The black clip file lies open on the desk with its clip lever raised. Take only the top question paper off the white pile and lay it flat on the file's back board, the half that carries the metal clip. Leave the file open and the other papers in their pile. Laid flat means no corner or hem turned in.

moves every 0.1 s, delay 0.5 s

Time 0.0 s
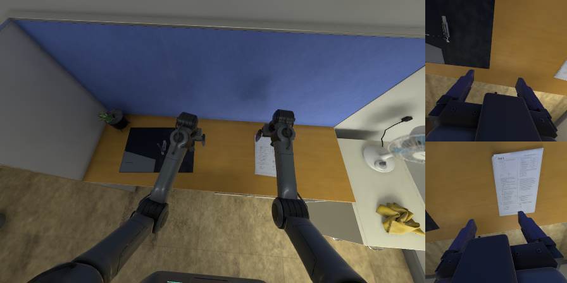C566 R570686337500600500600500493094e561638247 L471684331500600500600500493094e444642246

hold
B500500497
B500499491
B500498482
B500497473
B500496463
B500495455
B500495448
B501494442
B502493436
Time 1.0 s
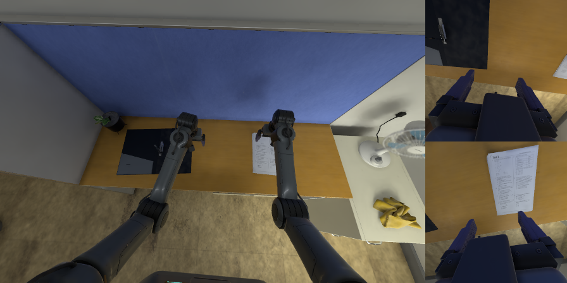C566 R570686337500600500600500493094e561638247 L471684332500600500600500493094e444642246

B502492430
B502492426
B502491423
B503491420
B504492419
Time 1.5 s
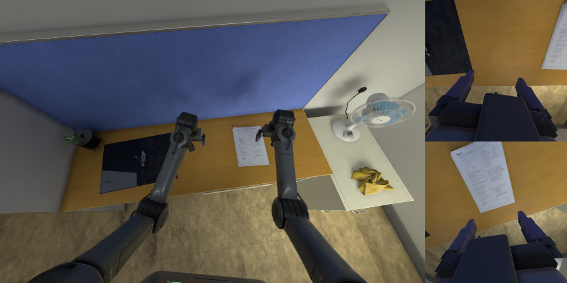C566 R570686337500600500600500493094e561638247 L471684331500600500600500493094e444642246

B504492420
B504492421
B504492423
B504492426
B504492430
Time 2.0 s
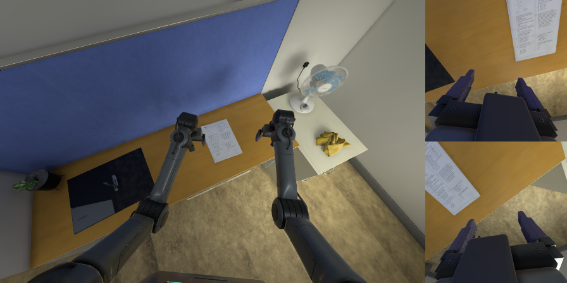C566 R570686337500600500600500493094e560638247 L471684332500600500600500493094e444642246

B503493435
B503494442
B502495449
B502496456
B502496464
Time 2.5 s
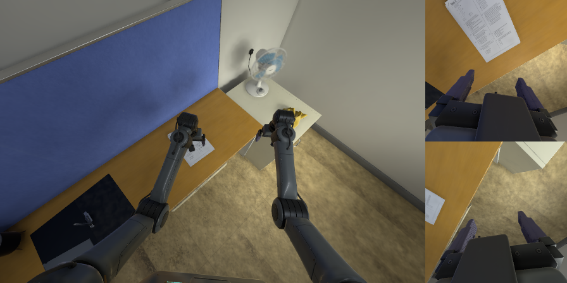C566 R570686337500600500600500493094e561638247 L471684332500600500600500493094e444642246

B502497473
B501498481
B500499490
hold
hold
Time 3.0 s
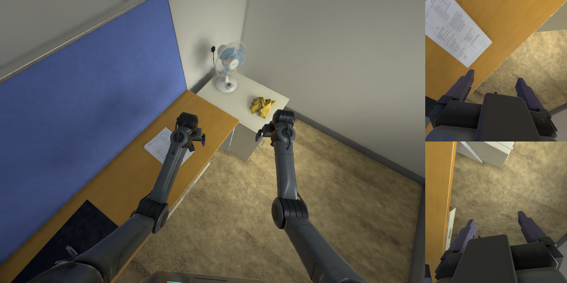C566 R570686337500600500600500493094e560638247 L471684331500600500600500493094e444642246

hold
hold
L498500500500499500460
L488502503502497499460
L475504507505494497460
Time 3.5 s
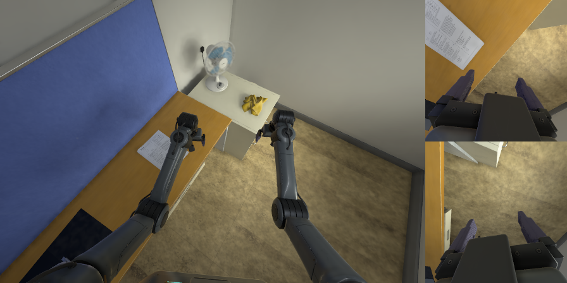C566 R570686337500600500600500493094e561638247 L471684331500600500600500493094e444642246

L463507510507490496500
L456508511508488496500
L453508512508487496460
L452508513509487495460
L452507513509488495468
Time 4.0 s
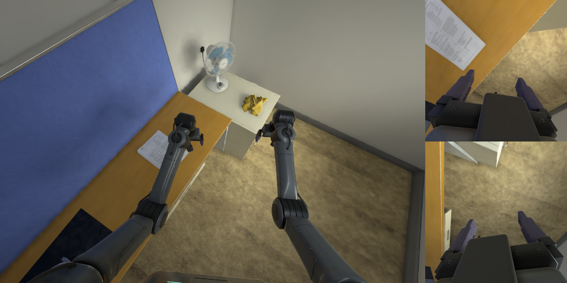C566 R570686337500600500600500493094e561638247 L466685333502600503600498498094e443643244

L452507512509488496500
L452508513509487496500
L452508513509487496500
L452507513509487496500
L452507512509487495500
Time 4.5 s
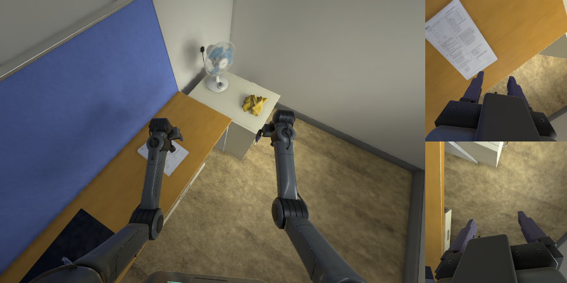C566 R570686337500600500600500493094e561638247 L440689340509598520597487520049e440646239

L452507513509487495500
L452507513509487496500
L452507513509487496500
L451507512508487496500
L451506513508487496500
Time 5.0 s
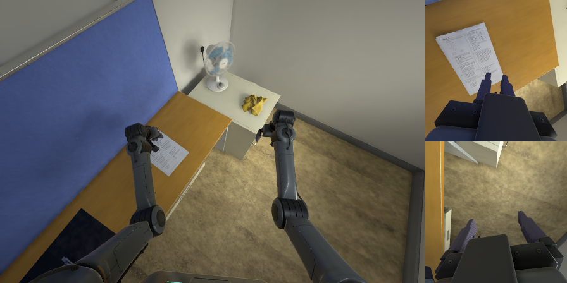C566 R570686337500600500600500493094e561638247 L414694346510592538588474540023e442645241

L452505513509488496500
L461505510508490496500
L470504507505492497500
L481502505503494498500
L488501504502497499500
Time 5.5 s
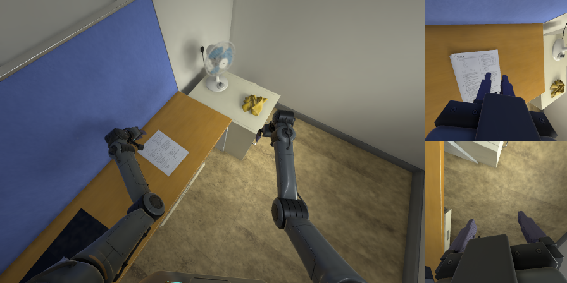C566 R570686337500600500600500493094e561638247 L387698353506584554573459554023e437640252

L494501502501499500500
hold
hold
hold
hold
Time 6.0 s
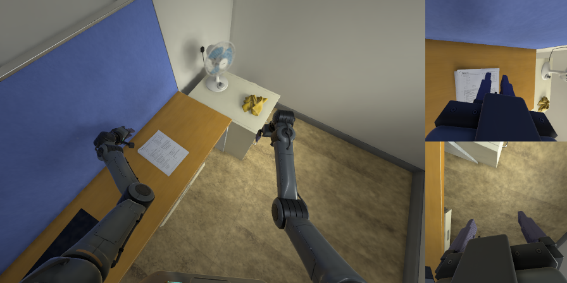C566 R570686337500600500600500493094e561638247 L372700357503578562563450559023e430637258

hold
R500504500e500504500 L500504500e500504499
R500510500e500510500 L500510500e500510499
R500517499e500517500 L500516499e501517500
R500522500e500520500 L500521500e500520500
R500526500e500521500 L500526500e498521500
R500524500e500521500 L500524500e499521500
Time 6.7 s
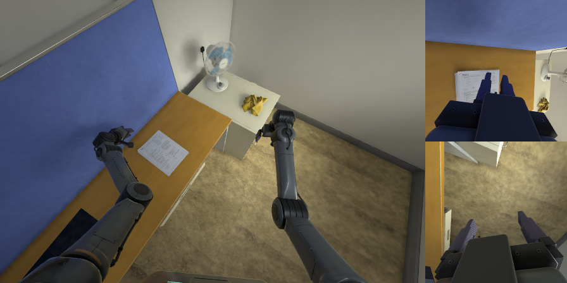C566 R570686337500600500600500493094e561638247 L371700357502578563563450559023e429637258

R500522499e500521499 L500522500e500521500
R500520500e500521500 L500521500e500521500
R500520500e500521500 L500520500e500521500
R500521500e500521500 L500521500e500521500
R500522500e500521500 L500522500e500521500
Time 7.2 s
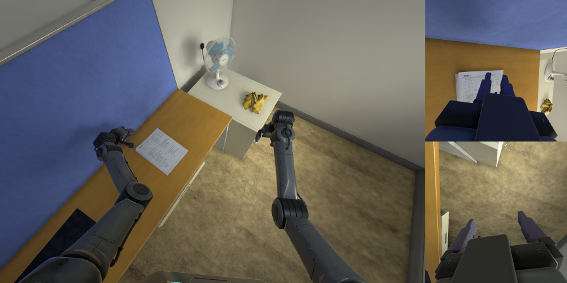C566 R570688337500600500600500493094e561639247 L372702357503578562563450559023e429638258

R500521500e500521500 L500521500e500521500
R500519500e500521500 L500519500e501521500
R500519500e500521500 L500519500e501521500
R500517500e500521500 L500517500e502521500
R500511500e500517500 L500511500e502517500
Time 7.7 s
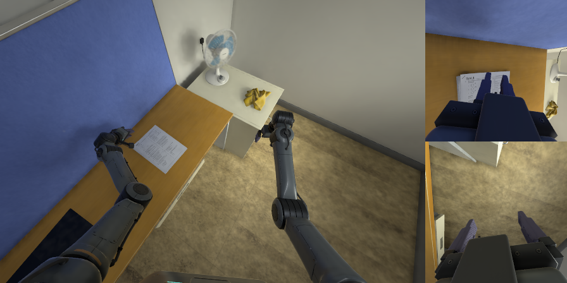C566 R570688337500600500600500493094e561639247 L372702357503578563563450559023e429638258

hold
hold
hold
hold
hold
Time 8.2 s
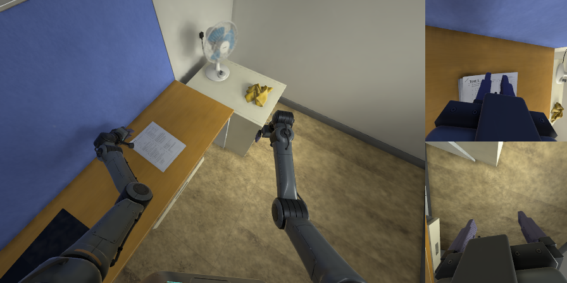C566 R570687337500600500600500493094e561638247 L371700357502578563563450559023e429637258

L493501492
L485502483
L477506475
L475510474
L482514481501499499500
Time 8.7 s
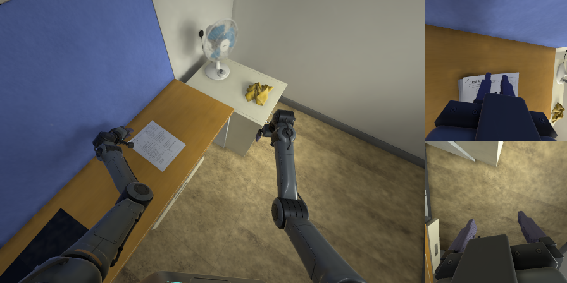C566 R570686337500600500600500493094e561638247 L372700357502578563563450559023e429637258

L490517490
L497514497
L499508500
hold
L500501500
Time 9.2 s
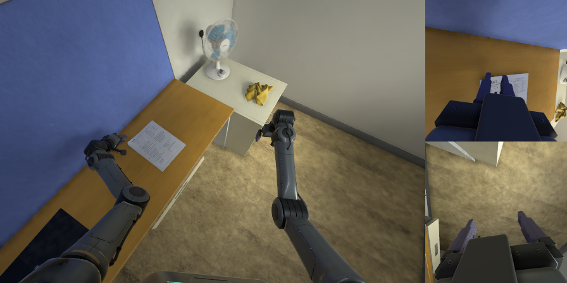C566 R570686337500600500600500493094e561638247 L361704346502578563563450559023e426638255

L501501500
hold
hold
hold
L502502503
L505504505499501501500
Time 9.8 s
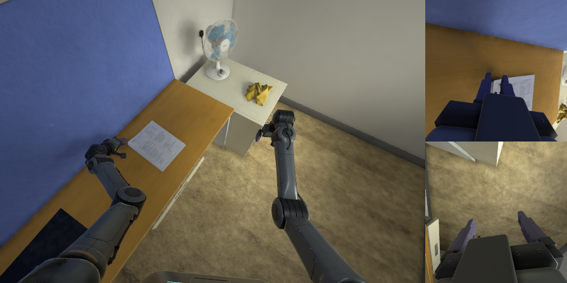C566 R570686337500600500600500493094e561638247 L360708345502577563562449560023e424638254

L506504505
L505503503
L504501503
L503500504
L502497504502500498500
L501495503505501497500
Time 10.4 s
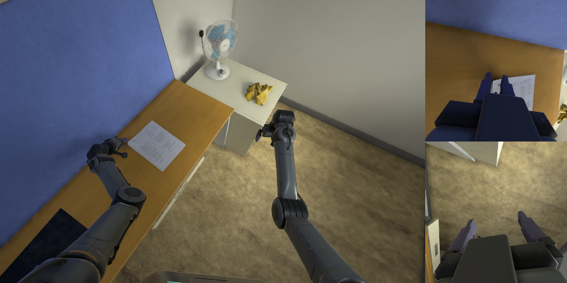C566 R570686337500600500600500493094e561638247 L362709347502578563564450559023e423638254

L501495501509502494500
L501495500513503491500
L504495500515503489500
L508496500515502488500
L512497500515502487500
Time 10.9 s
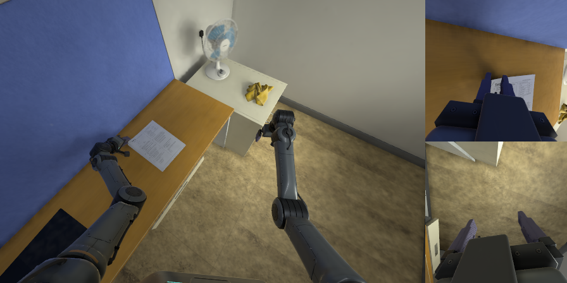C566 R570686337500600500600500493094e561638247 L364709349504577564563448558023e424638255

L513498500514502488500
L508498500508501492500
hold
hold
L500500500500500500476
